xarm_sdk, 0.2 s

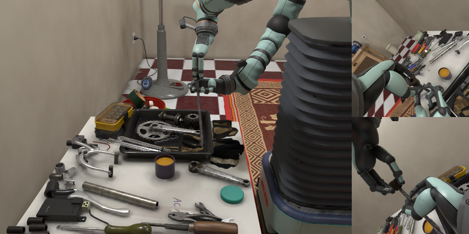R 492 80 604, 37 93 0, 93 -37 0, 0, tips 16 29 90, 16 44 91, 5 37 53. L 486 74 653, 0 0 -100, -11 -99 0, 15, tips 13 -23 104, 18 -55 106, 3 -46 104. Camera 483 937 969, 7 -88 -46, -100 -8 0
right.set_servo_cartesian([492.3, 79.7, 604.3, -153.7, -89.9, 41.8])
right.set_gripper_position(0)
right.move_thumb(15.7, 29.0, 90.4)
right.move_index(15.9, 43.7, 91.4)
right.move_middle(5.4, 37.5, 52.5)
left.set_servo_cartesian([486.3, 73.5, 653.4, -179.8, -0.1, -6.1])
left.set_gripper_position(162)
left.move_thumb(12.8, -22.8, 103.9)
left.move_index(18.1, -55.4, 105.6)
left.move_middle(3.0, -46.1, 104.4)

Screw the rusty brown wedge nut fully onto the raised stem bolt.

right.set_servo_cartesian([492.3, 79.8, 604.6, -215.8, -89.9, 103.8])
right.set_gripper_position(3)
right.move_thumb(16.0, 38.7, 85.5)
right.move_index(17.8, 35.8, 86.3)
right.move_middle(5.4, 37.6, 52.5)
left.set_servo_cartesian([486.3, 73.6, 653.2, -179.8, -0.1, -6.0])
left.set_gripper_position(368)
left.move_thumb(12.8, -11.8, 104.0)
left.move_index(18.1, -65.4, 104.6)
left.move_middle(3.0, -64.0, 104.4)
